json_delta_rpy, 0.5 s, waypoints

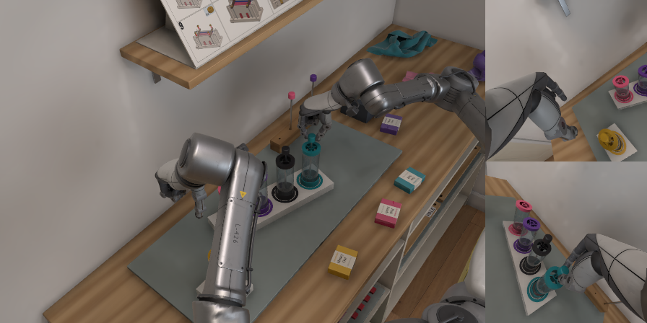R 623 -152 215, 2 2 -100, 94 34 2, 4, tips 16 37 133, 17 67 135, 7 49 67, -11 46 60. L 636 304 345, 0 0 -100, -100 8 0, 41, tips 12 -12 134, 16 -90 136, 7 -47 80, -11 -43 71. Base. Camera 92 701 1084, 50 -52 -69, -76 -64 -6

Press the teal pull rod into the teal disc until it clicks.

{"right": {"position": {"x": 1.5, "y": -0.5, "z": 1.5}, "rotation": {"roll": -0.3, "pitch": 0.8, "yaw": -0.1}, "grip": 0.05, "thumb": {"thumb_x": 0.0, "thumb_y": -1.0, "thumb_z": -0.1}, "index": {"index_x": 0.4, "index_y": 0.7, "index_z": -0.1}, "middle": {"middle_x": -0.1, "middle_y": -0.4, "middle_z": 0.3}, "ring": {"ring_x": 0.0, "ring_y": -0.1, "ring_z": 0.3}}, "left": {"position": {"x": 2.5, "y": -0.5, "z": -0.7}, "rotation": {"roll": 0.1, "pitch": 0.1, "yaw": 0.0}, "thumb": {"thumb_x": 0.0, "thumb_y": 0.4, "thumb_z": 0.0}, "index": {"index_x": -0.7, "index_y": -0.4, "index_z": -0.1}, "middle": {"middle_x": -0.7, "middle_y": 0.0, "middle_z": -0.5}, "ring": {"ring_x": 0.0, "ring_y": 0.0, "ring_z": 0.1}}, "base": {"forward": 0.1, "left": -0.1, "turn_left": 0.0}}
